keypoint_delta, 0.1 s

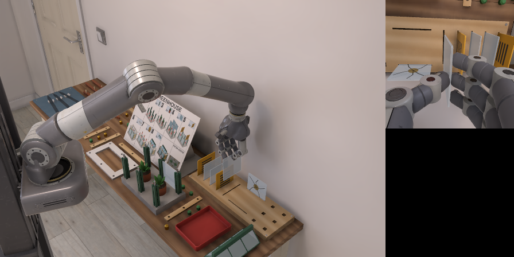R 132 993 1268, -5 100 7, -63 -8 77, 0, tips 0 -11 176, 30 10 178, 0 10 178, -30 10 178. Camera 2026, -1 57 82, 100 2 0

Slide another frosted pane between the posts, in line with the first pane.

R481471506501501497498500506t500514494i500494498m500491497r500493497
